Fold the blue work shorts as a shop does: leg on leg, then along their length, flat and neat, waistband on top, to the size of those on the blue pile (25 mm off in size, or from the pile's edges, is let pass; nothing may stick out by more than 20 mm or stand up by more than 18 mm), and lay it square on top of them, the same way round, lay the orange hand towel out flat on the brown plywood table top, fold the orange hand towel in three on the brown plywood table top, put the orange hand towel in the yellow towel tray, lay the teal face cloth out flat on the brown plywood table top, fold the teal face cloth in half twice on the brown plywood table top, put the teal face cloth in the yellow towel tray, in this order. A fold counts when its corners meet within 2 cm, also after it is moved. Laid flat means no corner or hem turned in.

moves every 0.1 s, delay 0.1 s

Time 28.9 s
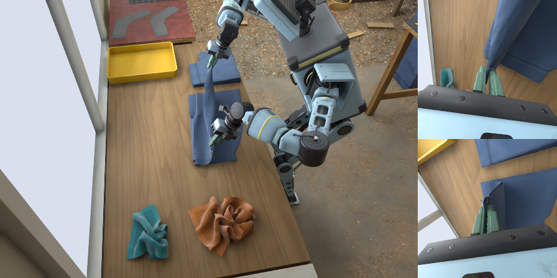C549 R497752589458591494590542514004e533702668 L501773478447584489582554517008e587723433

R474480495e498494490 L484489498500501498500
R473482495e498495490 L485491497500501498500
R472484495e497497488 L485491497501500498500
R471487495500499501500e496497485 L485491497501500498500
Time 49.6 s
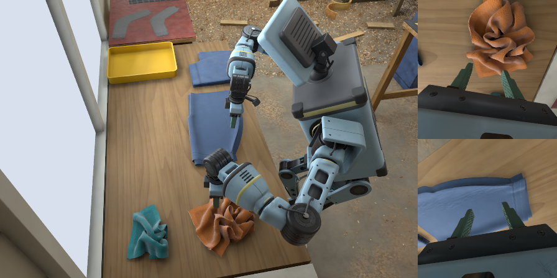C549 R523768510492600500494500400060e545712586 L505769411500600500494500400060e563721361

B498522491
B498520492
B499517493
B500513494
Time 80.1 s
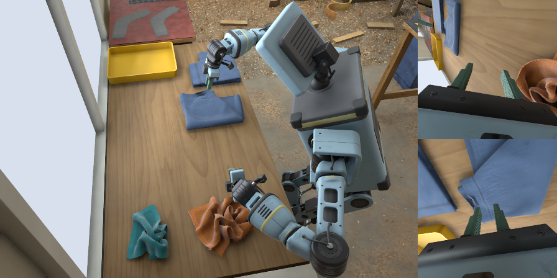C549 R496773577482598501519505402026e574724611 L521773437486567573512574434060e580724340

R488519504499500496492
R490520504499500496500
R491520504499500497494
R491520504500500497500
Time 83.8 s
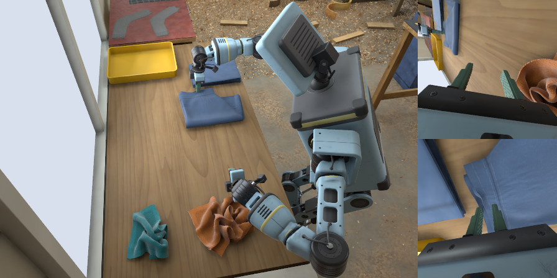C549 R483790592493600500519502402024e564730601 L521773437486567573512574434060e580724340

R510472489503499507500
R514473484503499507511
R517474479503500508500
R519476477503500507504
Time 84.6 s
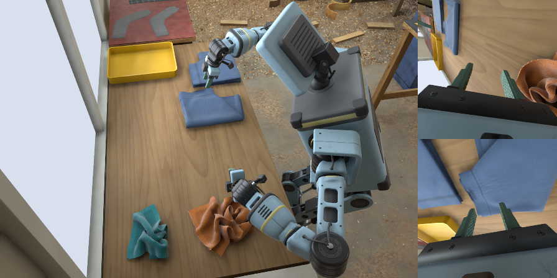C549 R495769579473596508519513403050e576722613 L521773437486567573512574434060e580724340

hold
hold
R505500496499500500500 L494499508498500499500
R510500491 L488499518496500499500
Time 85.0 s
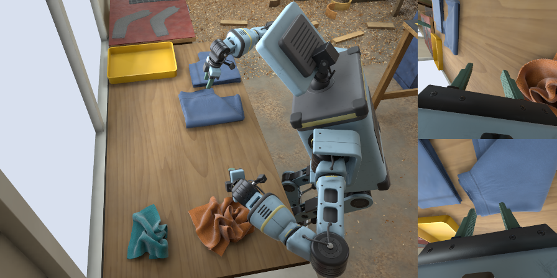C549 R496768578472596509518514403050e577722613 L521773437486567573512574434060e580724340

R516501488499499501500 L481499528495501498500
R520502484498499502500 L475499535493501497500
R522503482498500503500e511499507 L474499539492501497500
R521504483498500502500 L475499539492501497500
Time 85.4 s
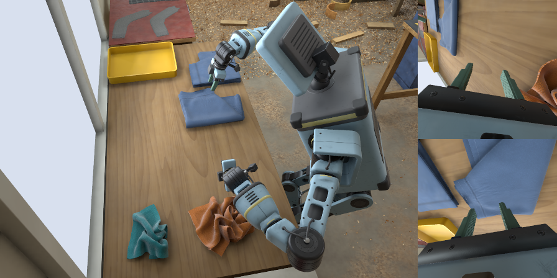C549 R502769573470595507519513403050e580722615 L514773448489573568514569428060e561726346

R520504483498499502500 L476500539492501497500
R519504483498499502500 L477500539492500497500e452495542
R518505484498500502500 L479500539492500498500e458492543
R517506484498500502500 L481500540492501498500e462493545
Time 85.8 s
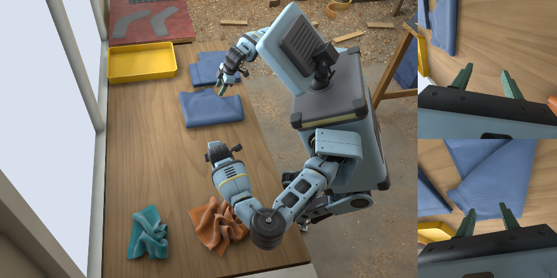C549 R511770565467594504519511402050e583723617 L503773465494581558516558420060e538726363

R516507484498500502500 L482501540492501497500e466495548
R515506484498499502500 L483501540492501497500e470494550
R513506485499499502500 L485500540493501498500e475493550
R513507485499500501503 L488502540493501498500
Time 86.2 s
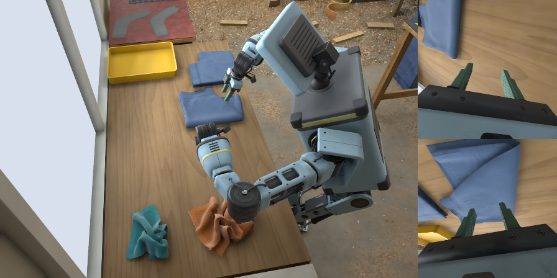C549 R518773558463593502519509402050e585724618 L495773482498588548517548414060e523723384

R512507485500500501500 L488502541492500498500
R511509486 L489506541492500498500
R511510487501500500500 L489510541492500499500
R511511487502500500504 L490513540492500499500
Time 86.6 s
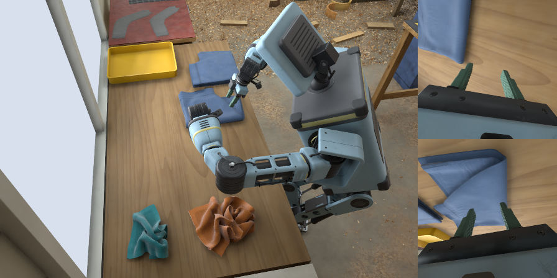C549 R523776552462592501519509402053e583726617 L489774500502593537518536408060e515721407

R510512487 L490515540493500499500
R508513487502500501500 L490517540493500499500
R507513488 L491518538493500499500
R507512490501500500503 L492517536493500499500
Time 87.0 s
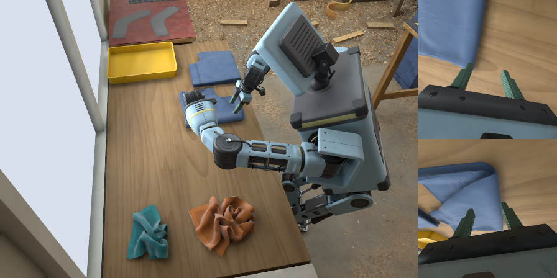C549 R527782546461592504519512403057e579729614 L485781517504596526518525405060e515723434

R505510492501500500500 L493516531494500500500
R504509493e494502495 L494513524495500500500
R503506495 L496509515
R501502497
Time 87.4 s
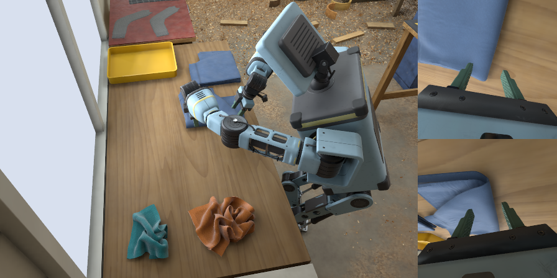C549 R529786542461592506519514403060e576732612 L482787531506598517518515403060e523727459

hold
hold
R499501501501500500500 L499501500
R499505502 L500505501
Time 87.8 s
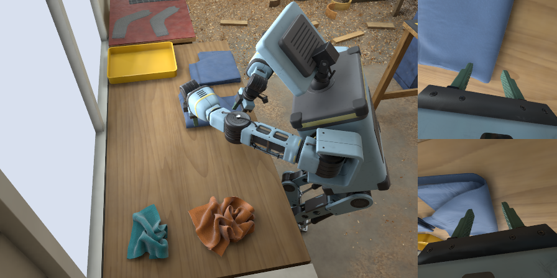C549 R529787542461592505519514403060e575732611 L481788532506598516518515403060e525728463

R499510503 L500510501
R499513503 L500513502
R500513503 L500513502
R500513504 L500512502
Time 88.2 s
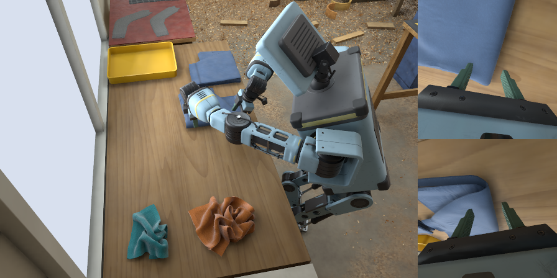C549 R529791543461592506519515403060e576734612 L481792533506598516518515403060e526730464

R499512503501500500500 L499512501500499500500
R499507502 L500508501
R500502500
hold
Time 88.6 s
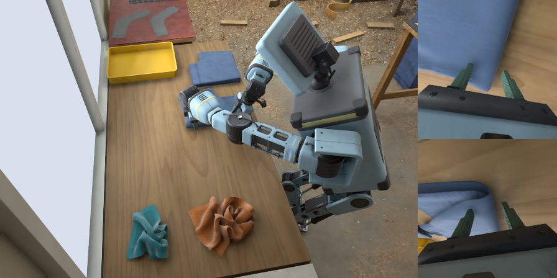C549 R529795544461592507519516403060e577736612 L481797534506598516519515403060e528733466

hold
R500500500
R499501500 L500501500
R499503500 L500503500
R499503500 L500504500
R499503500 L500504501
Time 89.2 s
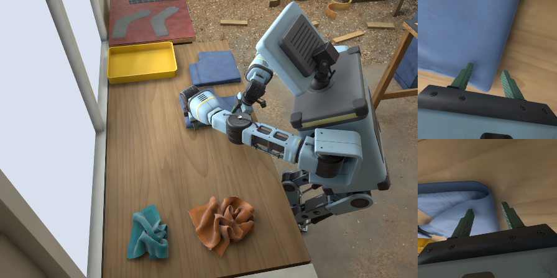C549 R529796544461592507519516403060e577737612 L481797534506598516519515403060e528733466

R498503501 L500503501
R498503501 L501504501
R499503500 L501504501
R499503500 L500504501
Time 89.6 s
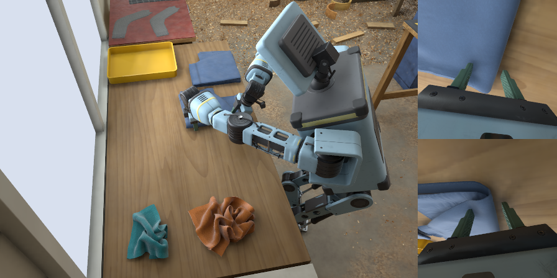C549 R528797544461592507519516403060e577737612 L481799534506598516519515403060e528734467

R499503500 L500503500
R499503500 L501503500
R499503500
hold
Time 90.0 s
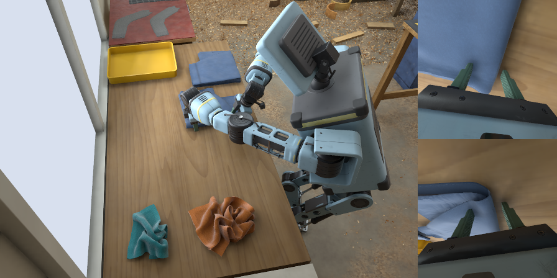C549 R528798544461592507519516403059e577738611 L481799534505598516519515403060e529734468

hold
R499503501500500500495 L500503501500500500494
R498503503 L500503503
R498502504500500500489 L500502504500500500489
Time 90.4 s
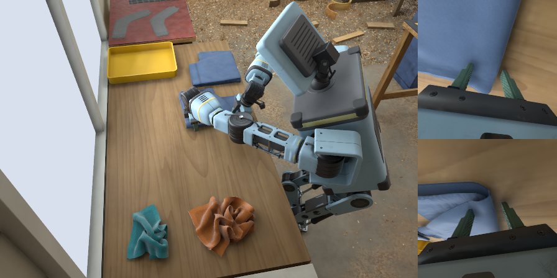C549 R528798544461592507519515403055e577738611 L481800534505599516519515403054e529734468

R498502505 L500502505501500500500
R499501504500500500494 L499501504502500500493
R499501504501500500500 L499502504503500500500
R499502503502500500493 L499502503503500500494
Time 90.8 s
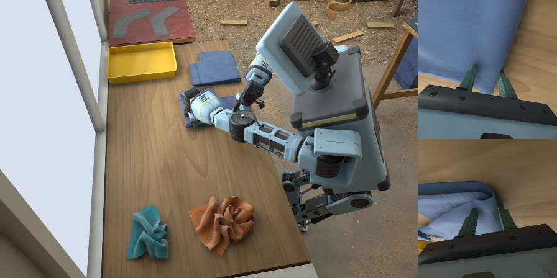C549 R527798546461592507519515403042e578738612 L481800536505598518519517403041e531735470

R498502504502500501500 L499502504503500500500
R499502504502500501494 L499502504503500500493
R499502505503500500500 L499502505504500501500
R499503504504500500493 L499502504505500501493
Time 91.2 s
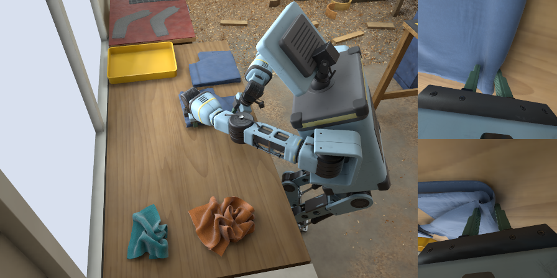C549 R527798547460591510519519404031e578738612 L481800537504597522519521404031e530735469

R499503504505500501500 L499502504505500501500
R499502505506500501493 L499502504506500501493
R499502505507501501500 L499502505507500501500
R499503505508501501492 L499502504509500501492
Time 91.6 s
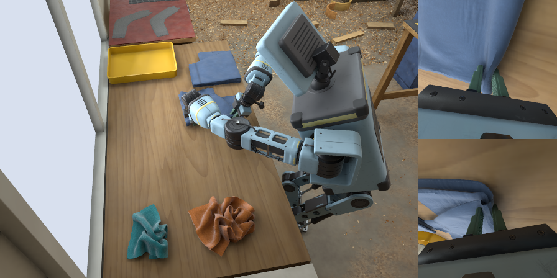C549 R526798549458589517518527405020e576738611 L481799539502595530518529406020e526735462

R499502505510500501500 L499501503512500502500
R499503505510500501493 L499502503510500502493
R499502504509500501500 L499502503505500501500
R500503504507500501494 L500503503502500500494
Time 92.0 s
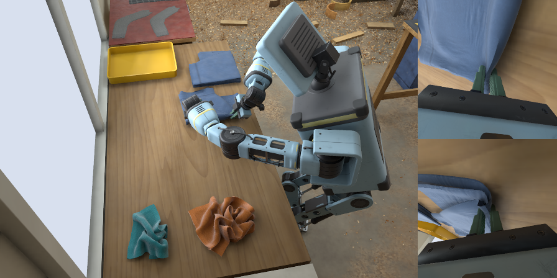C549 R526798550456585529518540410012e572738607 L480799540500590544517543411012e521737453

R500503504503500500494 L500502502501500500494
R500504503501501499495 L500503500500500500495
R500504502500501499495 L500503500499500500495
R500504502500500499495 L499504500499500500495
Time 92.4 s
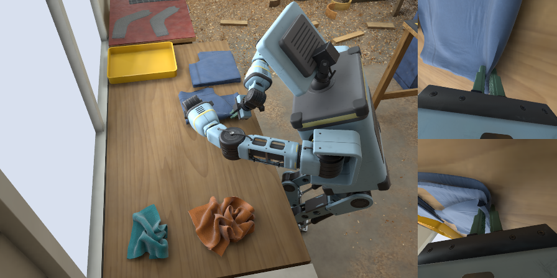C549 R526798550455583533517544412010e570738606 L480799540499589545517544412010e521738451

R500503502
L500503500
hold
hold
R500497503 L499496502499500499500
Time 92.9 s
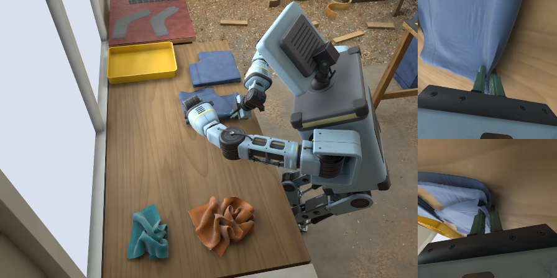C549 R526798550455583532517544412010e570738606 L480799540499589545517544412010e521738452

R500489504500500500500 L499488503
R499479506500499500500 L498479505499499499500
R499471507 L498471506
R498467508499499499500 L498466506498499500500
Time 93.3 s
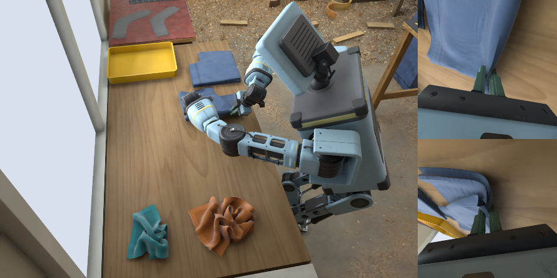C549 R526791552455584532518543412009e571736607 L480792542500590544519543412010e521735453

R498468509497499499500 L498467506497498499500
R497468509497498499500e512479511 L497468507497498499500
R497468508498498500500e510479508 L498468506497499500500
R497468506498498500500 L498468504497498500500
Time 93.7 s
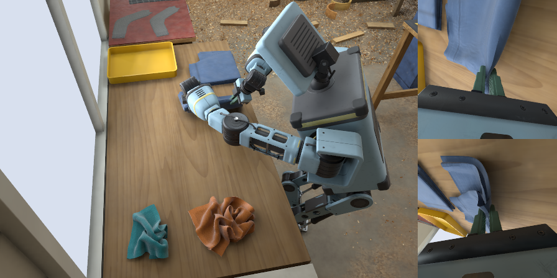C549 R525777556456585528521540411009e576728612 L479778545500592540521539410010e523727459

R497468504497498499500 L498468501498497499500
R496467502498495499500 L497467497498495499500
R495467500498493499500 L496466493498493499500
R494467499498492499500 L496467488498492499500
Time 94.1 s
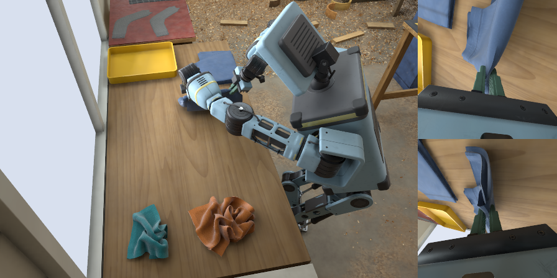C549 R523763557455587522526536411009e580720615 L478763545499593536527535410009e526718464

R492467499498491499500 L496467485498491499500
R491468498498491500500e505485502 L497468482498491499500
R491471498498492500500 L497470481498492499500
R491474497498491499500 L499474481498492499500
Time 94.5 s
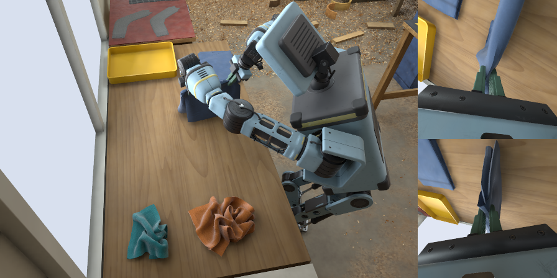C549 R520748557454588513538533414009e582714616 L476749538495594533539532414009e524710459

R491478497498491499500 L500477483498491499500
R491481497499490500500 L501481484499490500500
R492483497500489500500 L502482484500489500500
R492484495500488500500 L503484483500489500500
